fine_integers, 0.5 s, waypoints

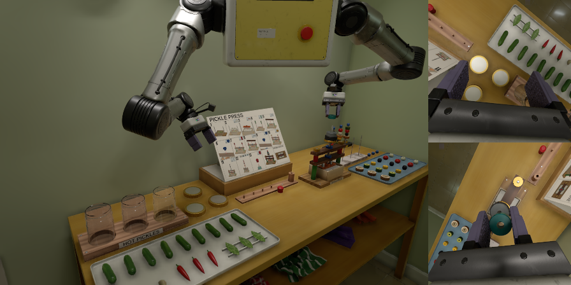R 354 -401 330, -47 17 -86, 34 94 1, 34. L 93 214 279, -35 -51 -79, -84 55 2, 94. Base. Camera -874 232 594, 95 -5 -31, -5 -100 0
35362,-40101,32982,-4457,-25832,-1280,3405,9284,21367,27944,12037,-22156,3896,9400,0,0,0

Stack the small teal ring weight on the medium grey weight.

36530,-40986,31597,-3196,-26071,-905,0,9264,21388,27946,12036,-22151,3891,9400,-12,9,1
